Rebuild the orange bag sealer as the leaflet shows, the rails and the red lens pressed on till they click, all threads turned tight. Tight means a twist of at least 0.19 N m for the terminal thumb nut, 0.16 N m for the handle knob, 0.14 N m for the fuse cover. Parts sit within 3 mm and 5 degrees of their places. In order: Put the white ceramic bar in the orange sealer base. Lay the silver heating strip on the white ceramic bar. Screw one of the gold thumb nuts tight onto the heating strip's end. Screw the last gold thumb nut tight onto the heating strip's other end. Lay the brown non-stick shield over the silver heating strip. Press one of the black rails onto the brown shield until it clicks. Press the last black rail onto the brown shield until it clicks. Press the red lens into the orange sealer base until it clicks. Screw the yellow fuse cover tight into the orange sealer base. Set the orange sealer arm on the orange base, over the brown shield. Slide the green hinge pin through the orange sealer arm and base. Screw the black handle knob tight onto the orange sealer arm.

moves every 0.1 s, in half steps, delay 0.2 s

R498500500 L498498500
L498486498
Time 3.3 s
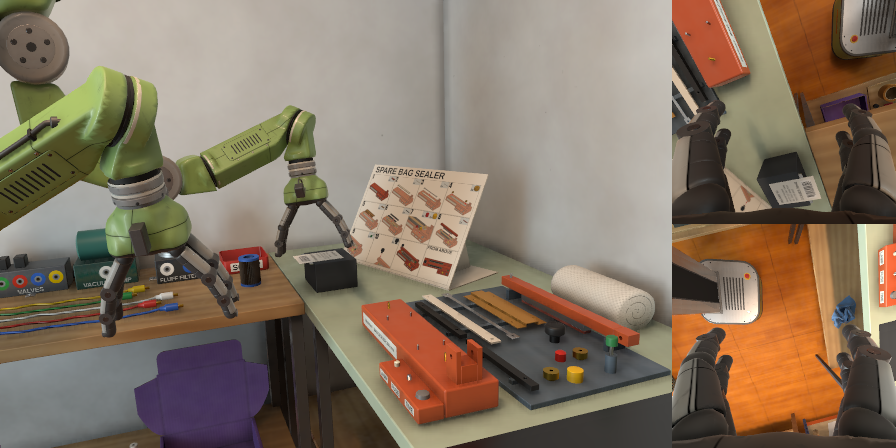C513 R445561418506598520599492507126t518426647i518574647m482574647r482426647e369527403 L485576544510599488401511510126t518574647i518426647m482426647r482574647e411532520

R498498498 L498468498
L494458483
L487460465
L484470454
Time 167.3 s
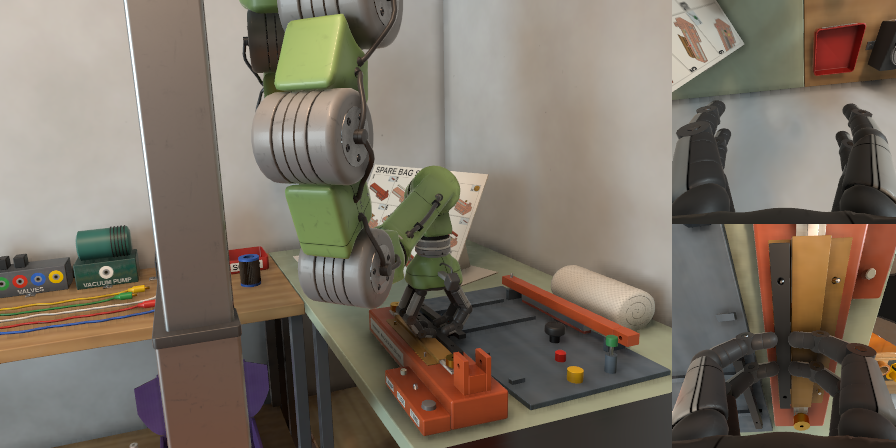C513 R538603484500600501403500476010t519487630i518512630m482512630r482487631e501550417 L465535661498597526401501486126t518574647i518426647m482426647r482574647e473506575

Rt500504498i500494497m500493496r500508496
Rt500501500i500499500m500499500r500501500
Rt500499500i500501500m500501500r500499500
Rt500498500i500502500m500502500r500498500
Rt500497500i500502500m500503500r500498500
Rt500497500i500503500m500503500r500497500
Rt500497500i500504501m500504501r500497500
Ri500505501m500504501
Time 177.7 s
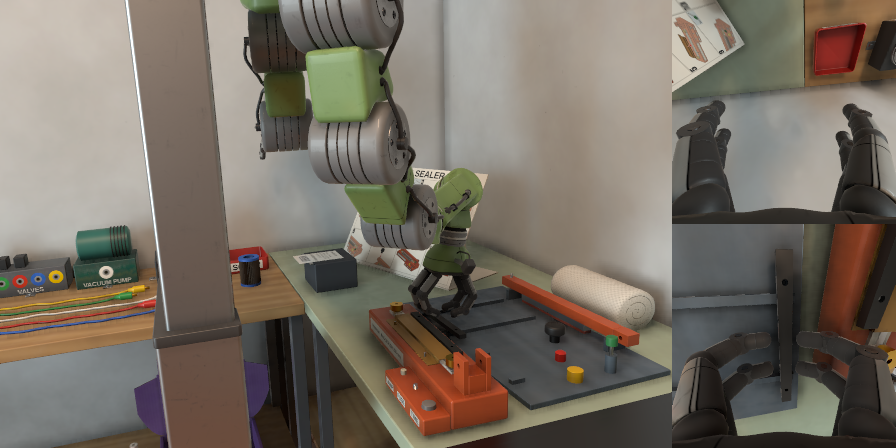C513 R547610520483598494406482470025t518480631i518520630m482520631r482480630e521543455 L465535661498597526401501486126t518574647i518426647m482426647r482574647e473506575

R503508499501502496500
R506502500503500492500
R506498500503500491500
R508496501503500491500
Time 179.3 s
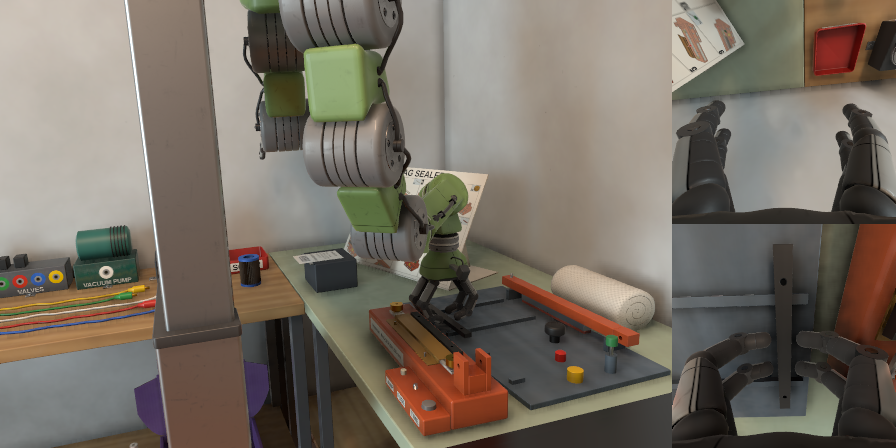C513 R550612521500600500405500470025t518480631i518520630m482519630r482480630e517546451 L465535661498597526401501486126t518574647i518426647m482426647r482574647e473506575

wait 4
Rm500501500
hold
Rm500502501
hold
Rt500503500i500497500m500498501r500503500
Rt500505500i500495500m500495500r500505500
Rm500495500r500505500
Rt500503500i500495500m500494500r500505500
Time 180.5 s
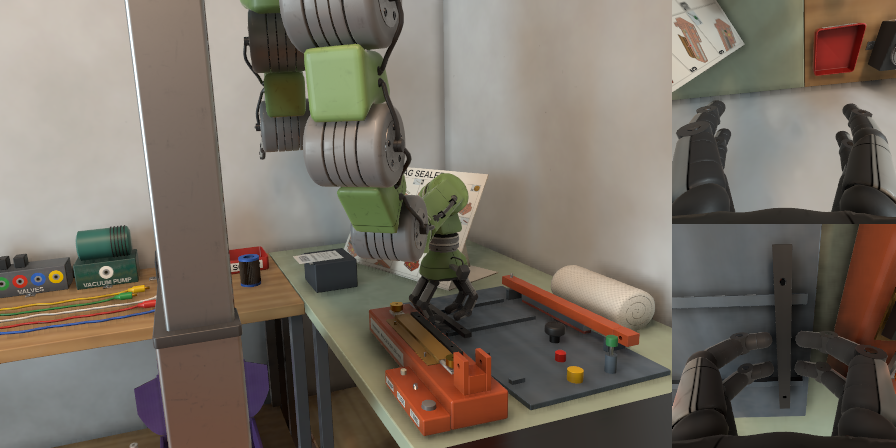C513 R550612521499600500405499470021t518482631i518519630m482519631r482481630e517546451 L465535661498597526401501486126t518574647i518426647m482426647r482574647e473506575

Rt500503500i500495500m500495500r500505500
Rt500503500i500495500m500494500r500505500
Rt500499500i500499500m500498499r500501500
Rt500502497i500495496m500493495r500506496
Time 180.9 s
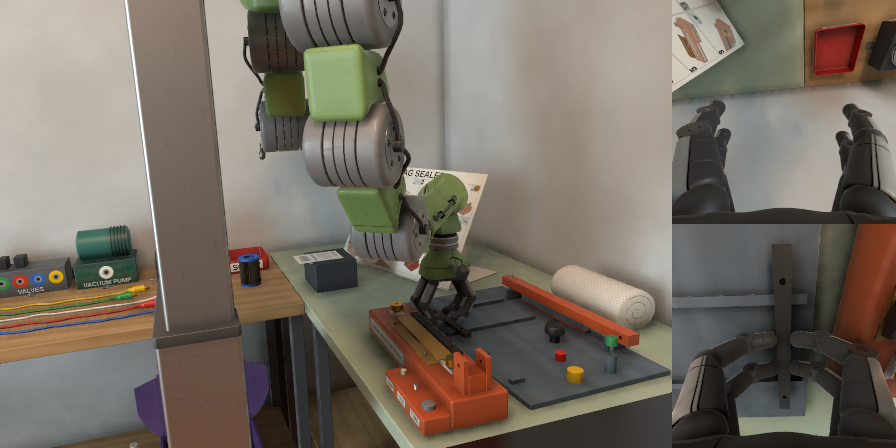C513 R550612521500600500405500470011t518486631i518513631m482513632r482486631e517546451 L465535661498597526401501486126t518574647i518426647m482426647r482574647e473506575

Rt500506495i500489493m500488492r500511493
Rt500508495i500488493m500487492r500514492
R499496497t500505497i500491496m500489494r500511494
R499484497t500506497i500490495m500488493r500512493
R498470495i500489494r500513492
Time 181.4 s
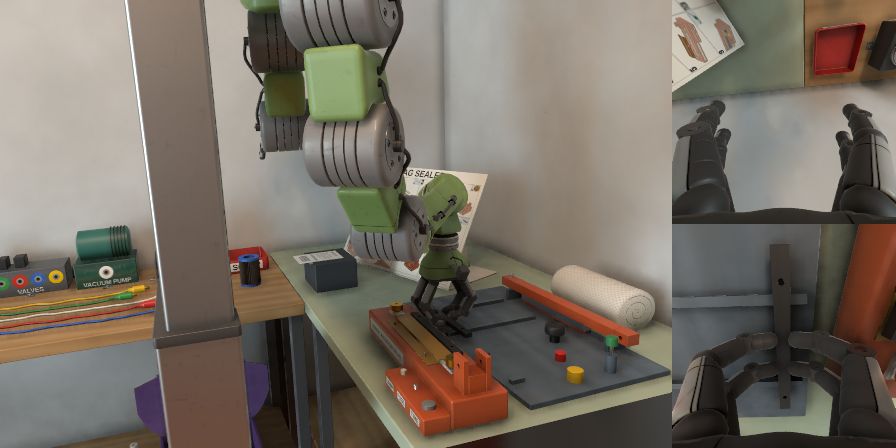C513 R550612521500600500405500470010t518487630i518512630m482512631r482487631e517546451 L465535661498597526401501486126t518574647i518426647m482426647r482574647e473506575

R490462482t500507496m500487492r500514492
R483460464502502501500i500488493m500486492r500515491
R471458443
R462458427502502501500
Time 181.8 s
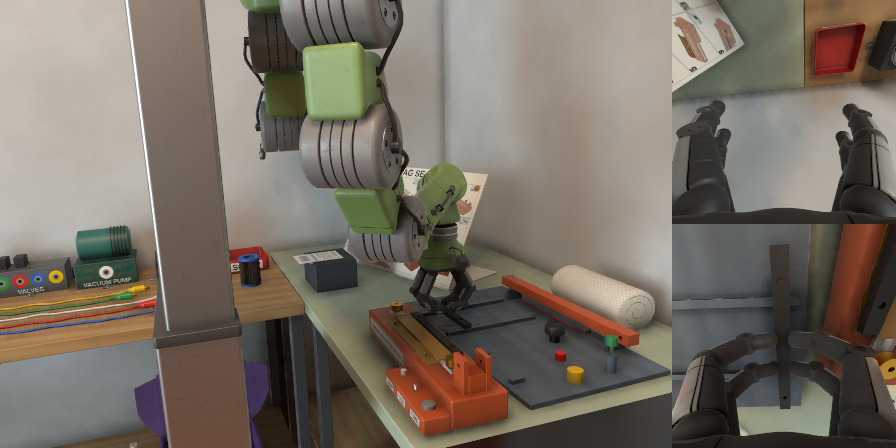C513 R548606518500600500405500470010t518487630i518512630m482512631r482487630e516546449 L465535662498597526401501486126t518574647i518426647m482426647r482574647e473506575

R456464421502502501500
R453470418499504502500
R451480417
R449490416498504499500
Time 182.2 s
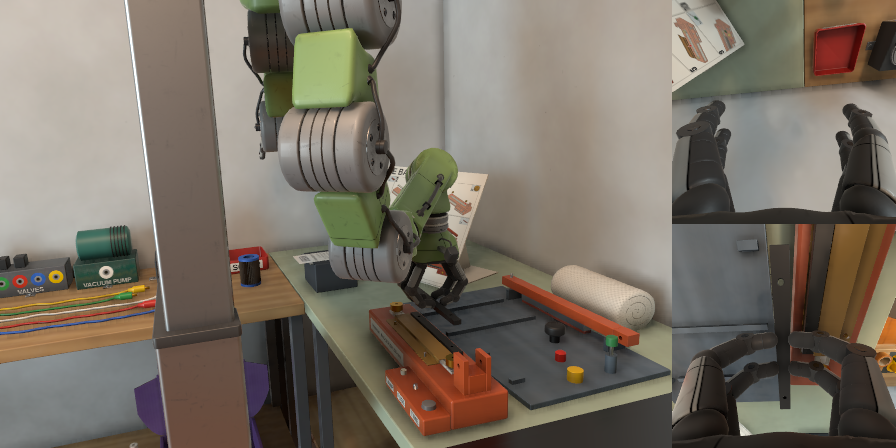C513 R540597503500600503404500472010t518487630i518512630m482512631r482487630e510548434 L465535661498597526401501486126t518574647i518426647m482426647r482574647e473506575

R451502421496504499500
R457510430
R470518453
R486522478497502501500
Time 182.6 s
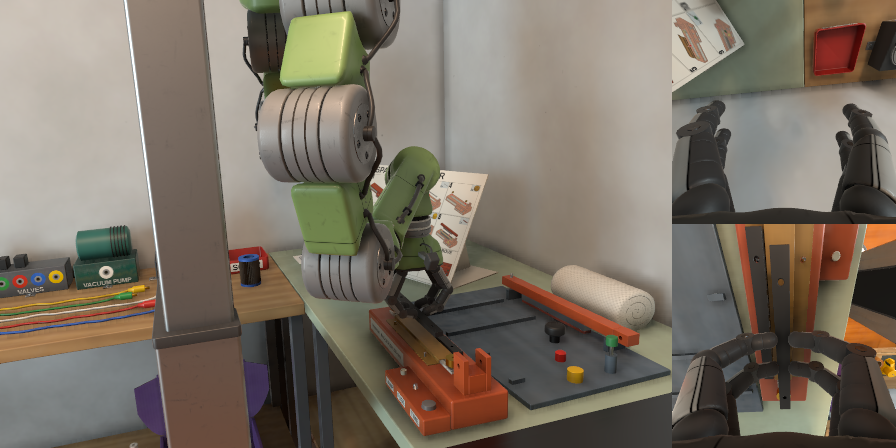C513 R530596486500600502403501475010t518487630i518512630m482512631r482487630e502548417 L465535661498597526401501486126t518574647i518426647m482426647r482574647e473506575

R495518490
R498510495
R499506497
hold
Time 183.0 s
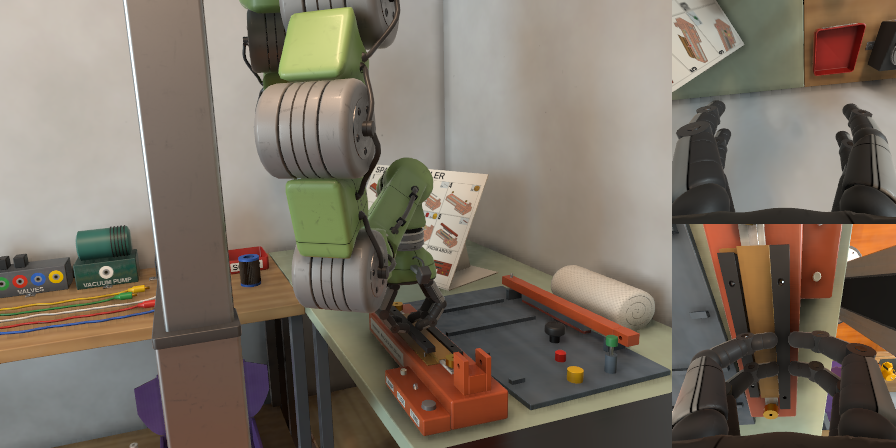C513 R527599481500600500403500476010t518487630i518512630m482512631r482487630e499549410 L465535661498597526401501486126t518574647i518426647m482426647r482574647e473506575

hold
hold
hold
hold
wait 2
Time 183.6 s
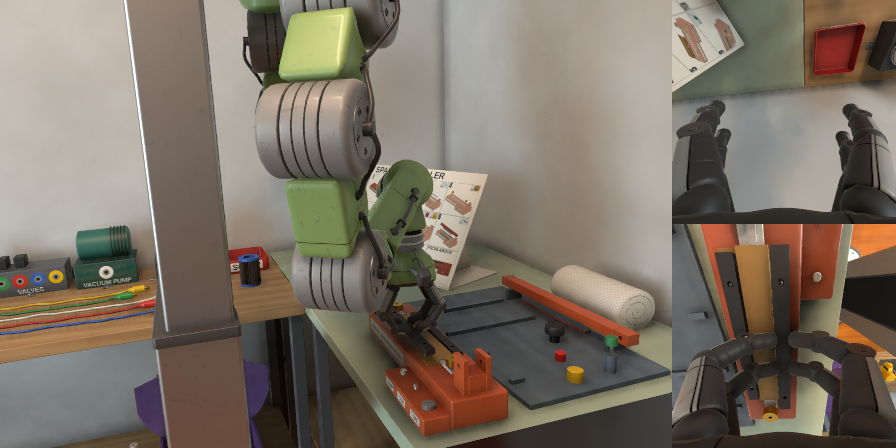C513 R527600481500600500403500476010t518487630i518512630m482512631r482487630e499549410 L465535661498597526401501486126t518574647i518426647m482426647r482574647e473506575

R501502498
R501506498
R501508498
R501510498
R501512498
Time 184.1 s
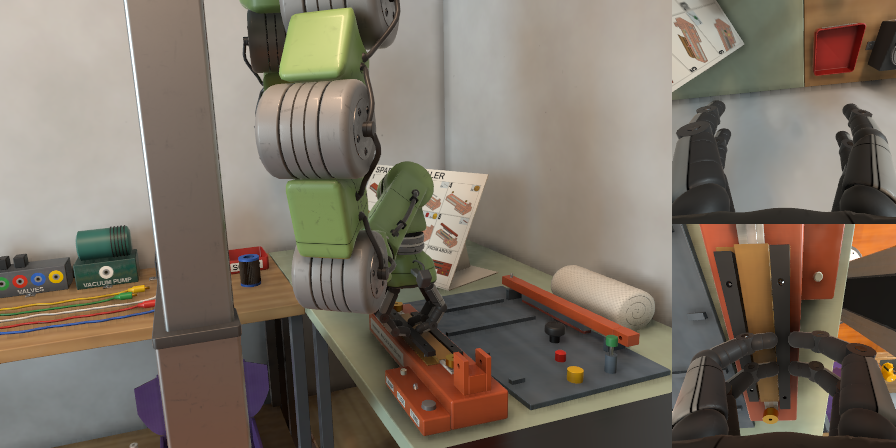C513 R527601481500600500403500476010t518487630i518512630m482512631r482487630e499549410 L465535661498597526401501486126t518574647i518426647m482426647r482574647e473506575

R499510497
hold
hold
hold
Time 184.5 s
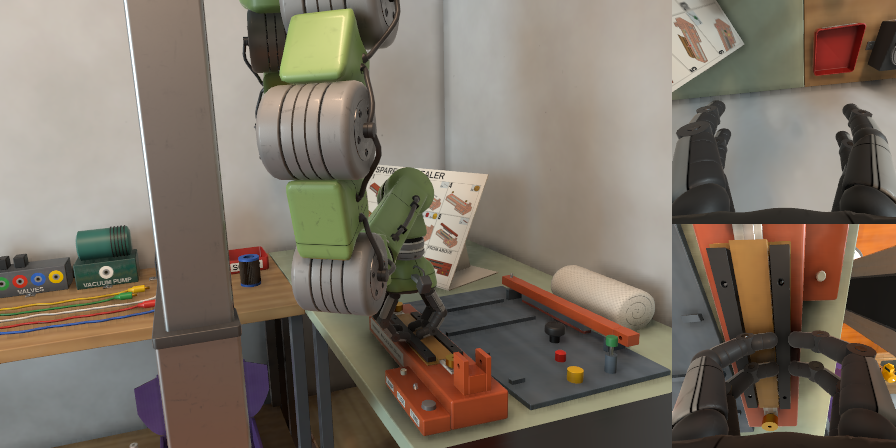C513 R527603481500600500403500476010t518487630i518512630m482512631r482487631e499550410 L465535661498597526401501486126t518574647i518426647m482426647r482574647e473506575

Rt500504498i500494497m500492496r500508495
Rt500500499i500499500m500499500r500501500
Rt500499500i500501500m500501500r500499500
Rt500498500i500502500m500502500r500498500
R501502498t500497501i500503500m500503500r500497500
Rt500497500i500504500m500503500r500497500
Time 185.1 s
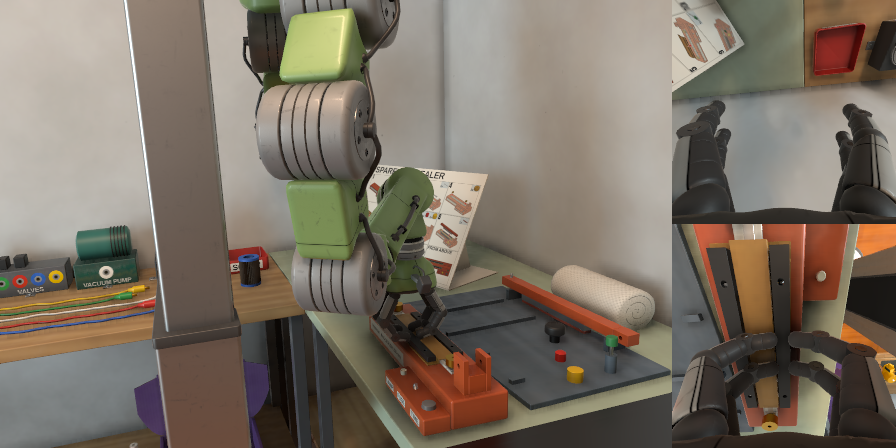C513 R527603481500600500403500476011t518486629i518512630m482513631r482486631e499549410 L465535661498597526401501486126t518574647i518426647m482426647r482574647e473506575

Rt500497500m500503500r500497500
Rr500497500
Rr500497501
hold
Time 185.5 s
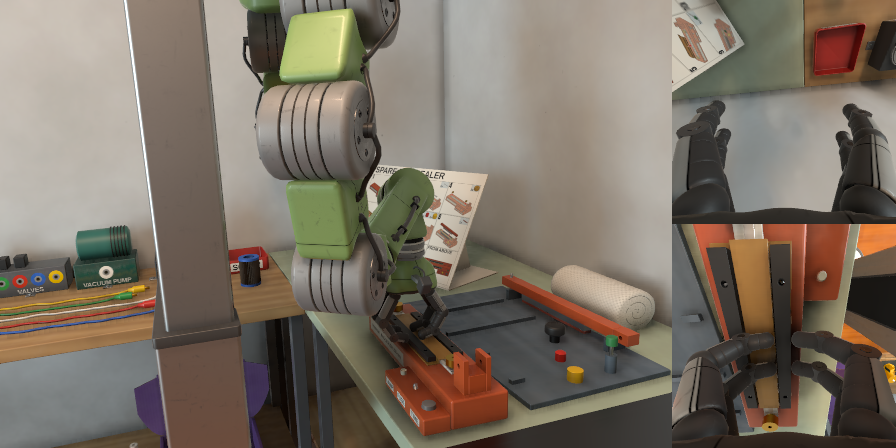C513 R527603481500600500403500476018t518483630i518516630m482516631r482483630e499550410 L465535661498597526401501486126t518574647i518426647m482426647r482574647e473506575

R499494497r500498501
R498486499
R500486500i500501500m500502500
R501492498r500501500
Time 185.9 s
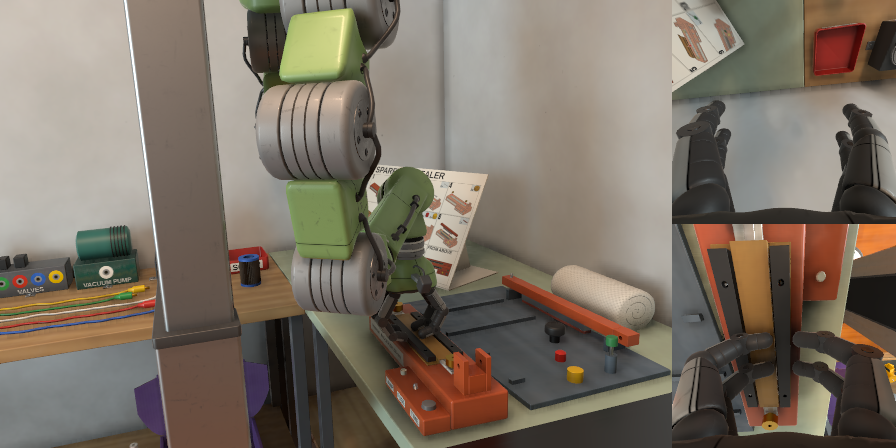C513 R527602481500600500403500476020t518481630i518517630m482517631r482481631e499549410 L465535661498597526401501486126t518574647i518426647m482426647r482574647e473506575

Rt500500501
hold
Ri500501501
hold
hold
R500500500
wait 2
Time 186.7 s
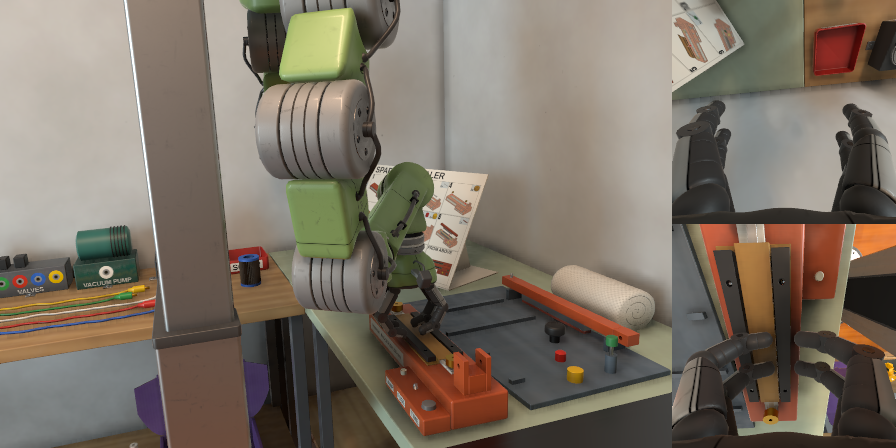C513 R527601481500600500403500476021t518481631i518518631m482519631r482482631e499549410 L465535661498597526401501486126t518574647i518426647m482426647r482574647e473506575

hold
Rt500505500i500495500m500495500r500505500
hold
Rt500505500i500495500m500495500r500505500
Rt500503500i500495500m500494500r500506500
